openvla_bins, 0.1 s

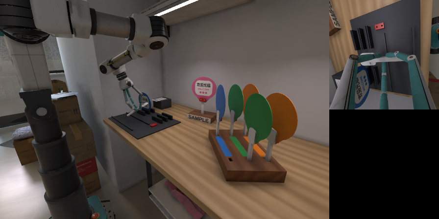R -171 -7 968, 37 86 34, -93 35 12, 18, tips 0 -15 199, 12 6 199, -16 9 200. Base. Camera 1209, -4 -95 -31

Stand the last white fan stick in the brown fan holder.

145 130 113 133 136 118 23 128 127 128 128 128 128 127 129 129 128 128 128
